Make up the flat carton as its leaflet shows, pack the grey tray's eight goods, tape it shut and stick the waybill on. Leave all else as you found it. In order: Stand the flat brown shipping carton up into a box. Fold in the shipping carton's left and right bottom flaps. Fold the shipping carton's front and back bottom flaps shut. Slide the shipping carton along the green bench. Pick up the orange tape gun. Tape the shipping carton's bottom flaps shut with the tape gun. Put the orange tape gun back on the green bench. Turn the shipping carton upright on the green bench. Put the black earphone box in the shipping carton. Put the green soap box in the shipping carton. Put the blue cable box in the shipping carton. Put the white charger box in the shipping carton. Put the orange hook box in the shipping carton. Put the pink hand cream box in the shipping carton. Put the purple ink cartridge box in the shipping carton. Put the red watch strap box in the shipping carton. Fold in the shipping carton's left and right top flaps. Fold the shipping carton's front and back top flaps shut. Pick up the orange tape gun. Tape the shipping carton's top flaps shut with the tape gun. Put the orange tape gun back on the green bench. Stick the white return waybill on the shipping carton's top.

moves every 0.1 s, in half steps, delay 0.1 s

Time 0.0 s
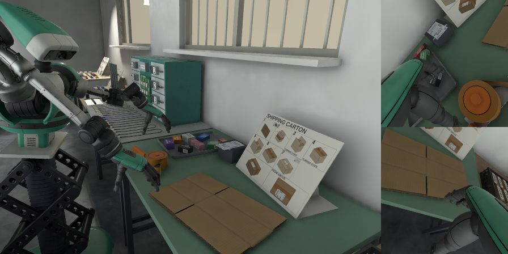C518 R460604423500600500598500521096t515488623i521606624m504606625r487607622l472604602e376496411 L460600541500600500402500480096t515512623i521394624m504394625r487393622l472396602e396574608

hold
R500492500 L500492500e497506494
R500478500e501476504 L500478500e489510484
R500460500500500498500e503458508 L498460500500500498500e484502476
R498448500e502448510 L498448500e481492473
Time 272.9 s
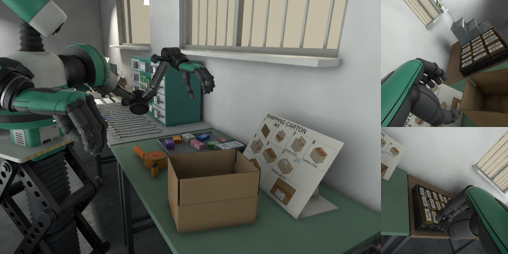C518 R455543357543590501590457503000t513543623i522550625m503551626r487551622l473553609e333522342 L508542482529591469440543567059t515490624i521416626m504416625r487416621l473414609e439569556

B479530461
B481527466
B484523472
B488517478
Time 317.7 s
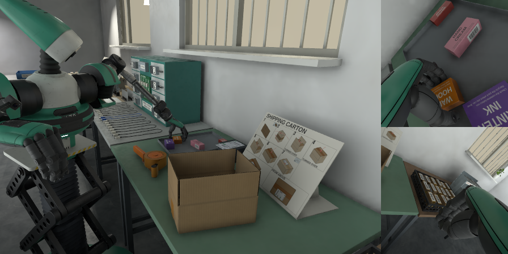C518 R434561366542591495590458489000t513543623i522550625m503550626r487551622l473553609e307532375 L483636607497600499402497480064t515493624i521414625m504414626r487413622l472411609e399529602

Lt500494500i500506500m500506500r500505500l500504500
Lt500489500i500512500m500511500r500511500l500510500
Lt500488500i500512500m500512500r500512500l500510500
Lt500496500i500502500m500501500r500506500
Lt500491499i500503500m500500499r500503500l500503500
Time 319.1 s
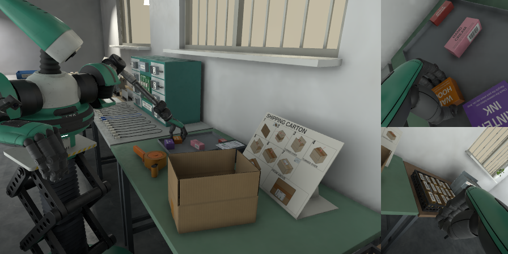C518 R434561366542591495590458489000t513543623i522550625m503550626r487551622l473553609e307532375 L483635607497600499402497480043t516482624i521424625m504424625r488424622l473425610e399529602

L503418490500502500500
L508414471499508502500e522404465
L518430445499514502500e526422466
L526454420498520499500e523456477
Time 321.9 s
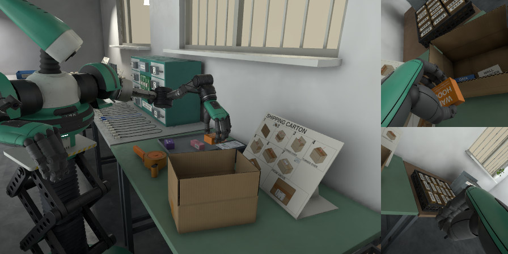C518 R434561366542591495590458489000t513543623i523549625m503550626r487551622l473553609e307532375 L523583475497600502449497586043t515482624i521424625m504424625r487424622l473424610e467564562

L529498396501530498500
L531504397501530498500
L531518405501526498500
L526542420499520498500
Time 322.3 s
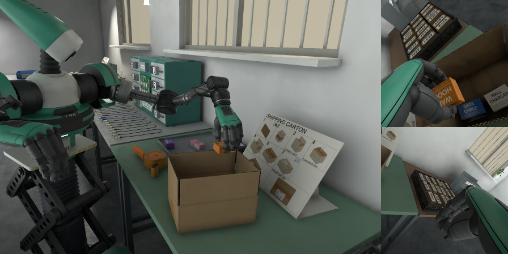C518 R434561366542591495590458489000t513543623i522550625m503550626r487551622l473553609e307532375 L530583452498600504469496595043t515482624i521424625m504424625r487424622l473424610e475564537

L519570445499512498500
Rt501502500 L513594475
L510606494499500498500
L508608500t501483497l500499500
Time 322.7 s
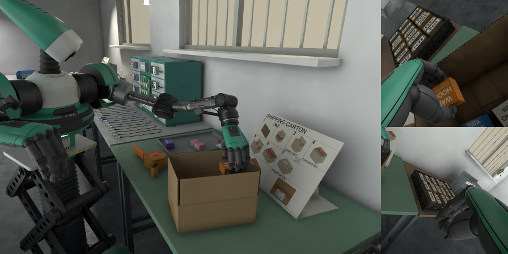C518 R434561366542591495590458489000t513543623i522550625m503550626r487551622l473553609e307532375 L533599442498600504477495597043t515482624i521424625m504424625r487424622l473424610e474565523

L506606500
L502602501e488530497
L500594500
L500584500
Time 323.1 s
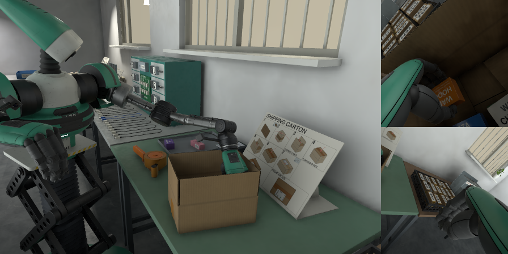C518 R434561366542591495590458489000t513543623i522550625m503550626r487551622l473553609e307532375 L534622442499600504477496597043t516482624i521424625m504424625r487424622l473423610e471573522

L499568502
L499550502
L500530500
hold
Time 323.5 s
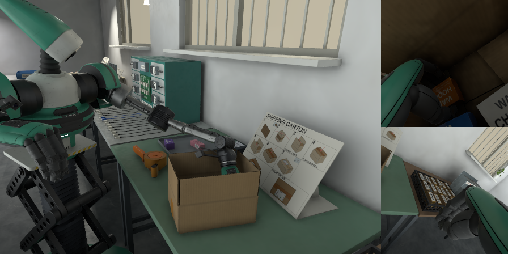C518 R434561366542591495590458489000t513543623i522550625m503550626r487551622l473553609e307532375 L534635442499600504476496597043t516482624i521424625m504424625r487424622l473423610e469577519

hold
L499506502
hold
L500500500
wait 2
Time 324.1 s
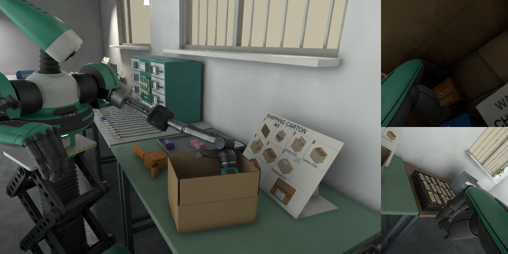C518 R434561366542591495590458489000t513543623i522550625m503550626r487551622l473553609e307532375 L534635442499600504476496597043t516483625i521425625m504424625r488424622l473423610e469577518

hold
L500500500
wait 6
Lm500504500r500503499l500499500
Lt500486498i500507499m500503500
Lt500495500i500503500m500501500r500501500
Lt500501500i500499500m500500499r500499500
Lt500501500i500499500m500499500r500498500l500499500
Lt500501500i500498500m500498500r500498500l500498500
Lt500502500i500498500m500497500r500497500l500497500
Lt500503500i500496500m500496500r500496500l500497500
Li500497500m500498500r500497500
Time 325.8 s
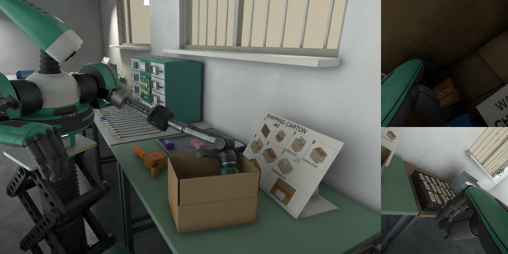C518 R434561366542591495590458489000t513543623i522550625m503550626r487551622l473553609e307532375 L534635442499600504476496597049t516486625i521422625m504422625r487421622l473419610e469577518

Lm500498500
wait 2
Lm500498500
L500494500
L499460502
L499420502m500498500
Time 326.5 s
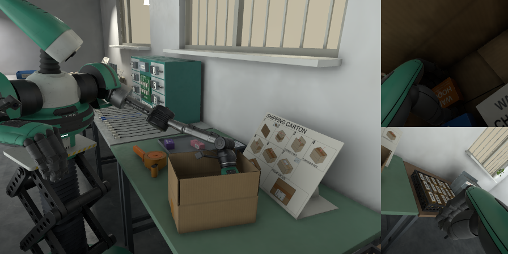C518 R434561366542591495590458489000t513543623i522550625m503550626r487551622l473553609e307532375 L534635442499600504476496597052t516487625i521419625m504420625r487419622l473418610e469577518

L499396502
L498390501
L498390501
L497390503m500501500
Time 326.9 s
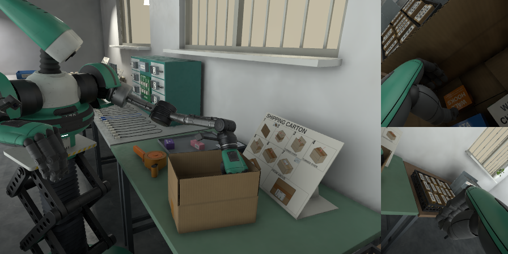C518 R434561366542591495590458489000t513543623i522550625m503550626r487551622l473553609e307532375 L534615442500600503476497597054t516488625i521419625m504419625r487419622l473418610e472573523

L494390507t499500500l500499500
L493392510
L488410534499490502500e511470534
L487432563499478502500
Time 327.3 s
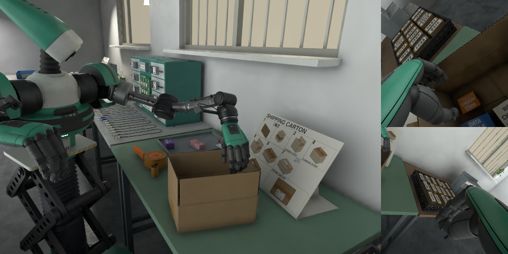C518 R434561366542591495590458489000t513543623i522550625m503550626r487551622l473553609e307532375 L533592443500600503476497597053t515488625i521419625m504420625r487419622l473417610e475565524

L483460589499468502500
L484480603498462501500
L486496610498460501500l500499500
L488504609498458501500
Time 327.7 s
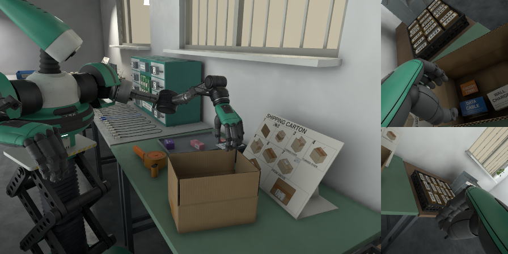C518 R434561366542591495590458489000t513543623i522550625m503550626r487551622l473553609e307532375 L530582460499600502456498590053t515488625i521419625m504420625r487419622l473417610e474565543

L488510609499458504500t500499500
L488514609499460504500
L490518609498460501500
L492522610498460501500e440442602
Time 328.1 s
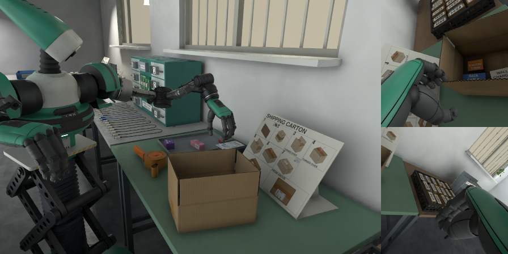C518 R434561366542591495590458489000t513543623i522550625m503550626r487551622l473553609e307532375 L527583484498600499430499572053t515487625i521419625m504420625r487419622l473416610e465563566

L493524608499462504500
L491526607499462504500
L491526606498462501500
L491528606498462501500
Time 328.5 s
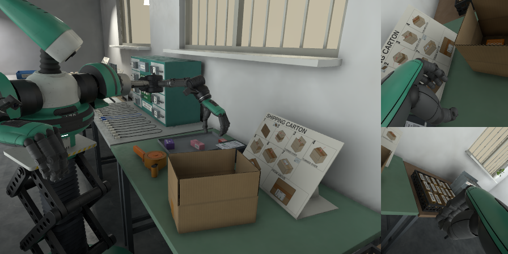C518 R434561366542591495590458489000t513543623i522550625m503550626r487551622l473553609e307532375 L525588507498600497413500549053t515487625i521419625m504420625r487419622l473416610e452547586

L491528606498462501500e440404523
L491528606498462501500
L491530606499462502500
L489530605499462502500
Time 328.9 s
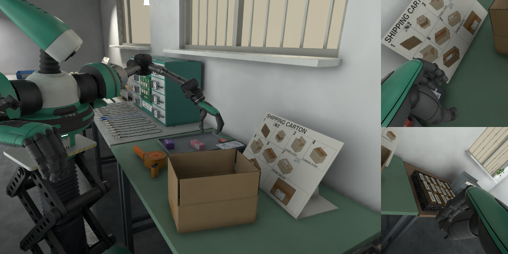C518 R434561366542591495590458489000t513543623i522550625m503550626r487551622l473553609e307532375 L523594530499600493402500522053t515487625i521419625m504420625r487419622l473416610e438525593

L487530604499462502500
L485528604499462502500
L483528605498462501500
L483526605498462501500
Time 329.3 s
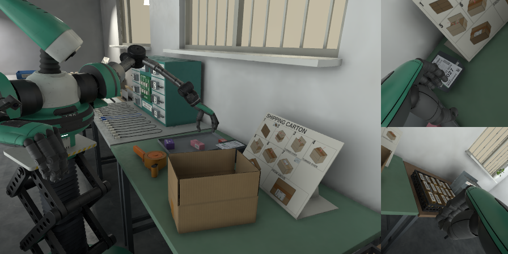C518 R434561366542591495590458489000t513543623i522550625m503550626r487551622l473553609e307532375 L521601552499600492400499494053t515487625i521419625m504420625r487419622l473416610e430516593

L481524605499460502500
L479524604499460502500
L479522604499462502500
L478518600499464502500
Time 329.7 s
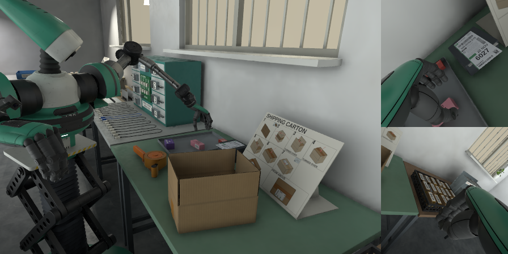C518 R434561366542591495590458489000t513543623i522550625m503550626r487551622l473553609e307532375 L517606575501599490406497465053t515487625i521419625m504420625r487419622l473416610e424512593

L484510566499476502500
L493504525500490500500
hold
hold
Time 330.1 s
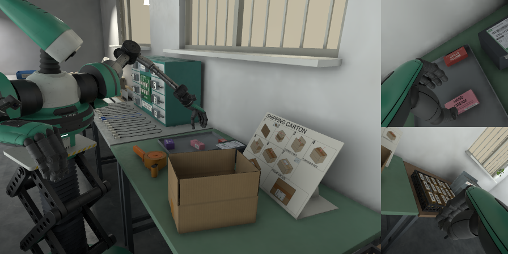C518 R434561366542591495590458489000t513543623i522550625m503550626r487551622l473553609e307532375 L513609589503599489414496449053t515487625i521419625m504420625r487419622l473416610e422512594

hold
hold
L501546498500498500500l500501500
L503590497
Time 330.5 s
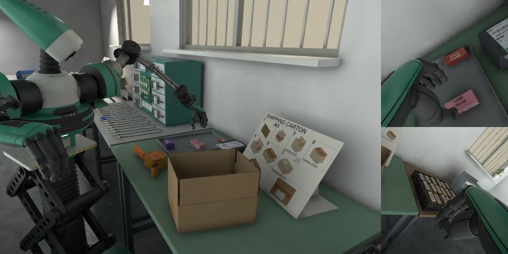C518 R434561366542591495590458489000t513543623i522550625m503550626r487551622l473553609e307532375 L513609589503599489414497449053t515487625i521419625m504420625r487419622l473416610e422512594

L504598495500498500500
L502582499
L500568500
L499554498
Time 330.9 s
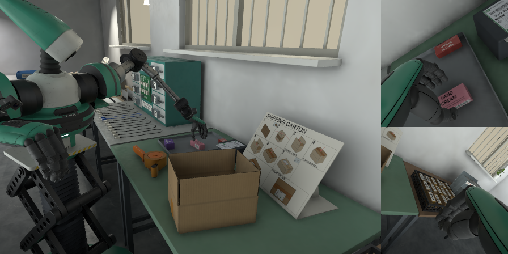C518 R434561366542591495590458489000t513543623i522550625m503550626r487551622l473553609e307532375 L514628589502599489415496447053t515487625i521419625m504420625r487419622l473417610e430523596

L499530498
hold
hold
hold
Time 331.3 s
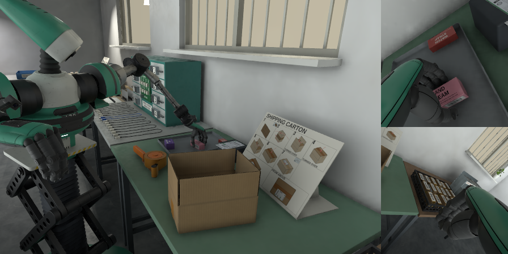C518 R434561366542591495590458489000t513543623i522550625m503550626r487551622l473553609e307532375 L514635588503599489415496447053t515487625i521419625m504420625r487419622l473417610e433528596

Lt500495500i500506500m500505500r500506500l500504500
Lt500489500i500511500m500511500r500511500l500509500
Lt500488500i500512500m500512500r500512500l500510500
Lt500497499i500502500m500501500r500506500
Lt500492498i500504499m500501499r500505500l500506500
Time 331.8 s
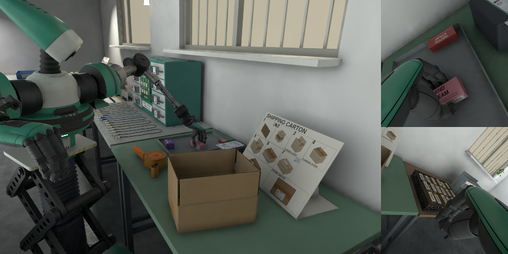C518 R434561366542591495590458489000t513543623i522550625m503550626r487551622l473553609e307532375 L514635588503599489415496447033t515478625i521430626m504430625r487430622l473427610e432527596

Lt501485496i500507498m500502499r500503500
Lt501483496i499509498m500504499r500503499
L500500500r501504499
Li500510498m500504499l500501500
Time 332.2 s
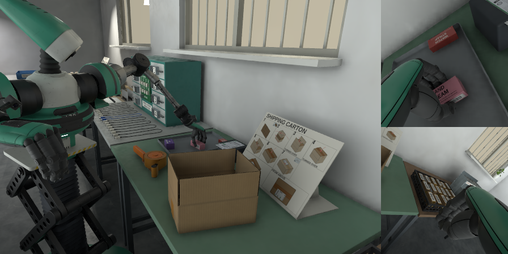C518 R434561366542591495590458489000t513543623i522550625m503550626r487551622l473553609e307532375 L514635588503599489415496447031t516476624i521429625m504430625r487431622l473431610e432527596

hold
hold
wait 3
L500478500
L500440500
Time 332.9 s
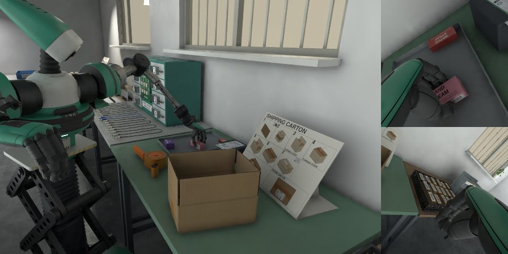C518 R434561366542591495590458489000t513543623i522550625m503550626r487551622l473553609e307532375 L514635588503599489415497447031t516476624i521430625m504430625r488432622l473432610e433528596

L500414492500502500500
L501410473500510500500
L504422447498520501500
L508440421498530501500
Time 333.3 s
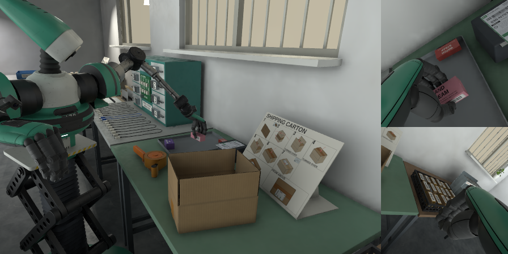C518 R434561366542591495590458489000t513543623i522550625m503550626r487551622l473553609e307532375 L514620586503599489414497450031t516476624i521430625m504430625r488432622l473432610e427518595

L509454403498536501500
L508458398496538501500
L504458397496538499500e502500499
L501458399496538499500
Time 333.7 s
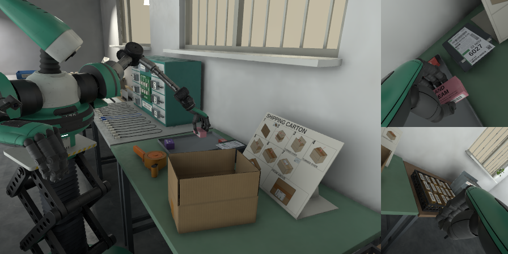C518 R434561366542591495590458489000t513543623i522550625m503550626r487551622l473553609e307532375 L516609567499599488404496473031t516476624i521430625m504430625r488432622l473432610e426513593

L501458399496538501500t499484496i499509498
L501460399496538501500
L500462396496540501500
L498464396498540499500
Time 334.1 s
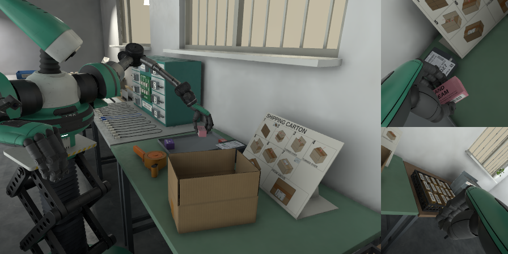C518 R434561366542591495590458489000t513543623i522550625m503550626r487551622l473553609e307532375 L516600544495599486400495501031t516476624i521430625m504430625r488432622l473432610e429515593

L498464396498538499500
L496466395496536501500
L496468395496538501500
L494470395496538499500
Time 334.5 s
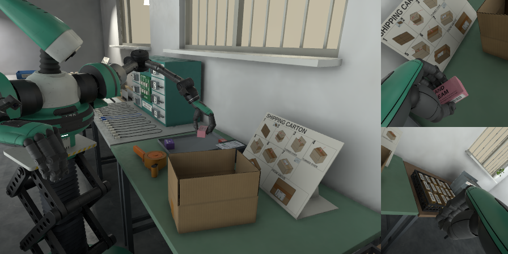C518 R434561366542591495590458489000t513543623i522550625m503550626r487551622l473553609e307532375 L515592522491599487405495529031t515476624i521430625m504430625r488432622l473432610e436523593

L494472395498538501500
L494474395498538501500
L495476393498538499500
L495478391498538499500e570614414
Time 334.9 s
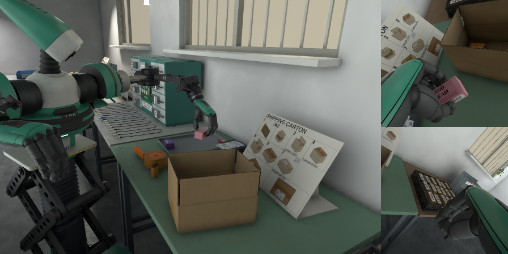C518 R434561366542591495590458489000t513543623i522550625m503550626r487551622l473553609e307532375 L513586499487598489417495556031t515476624i521430625m504430625r488432622l473432610e451545587

L494480388498538501500
L492484388498538501500
L492488388498538499500
L492492388498538499500
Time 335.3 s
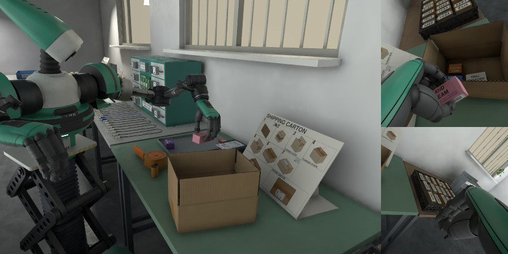C518 R434561366542591495590458489000t513543623i522550625m503550626r487551622l473553609e307532375 L512582475483598492436495577031t515476624i521430625m504430625r488432622l473432610e465565566

L496496389498538501500
L498502389498538501500
L500514396498536501500
L502532405498530501500
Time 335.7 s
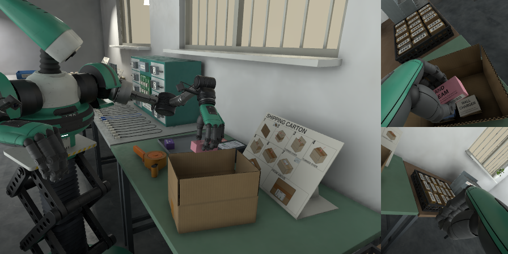C518 R434561366542591495590458489000t513543623i522550625m503550626r487551622l473553609e307532375 L511582451480598497461495592031t515476624i521430625m504430625r488432622l473432610e473568541

L501558430498520499500
L500588465496510499500
L499606487
L499610496498498499500
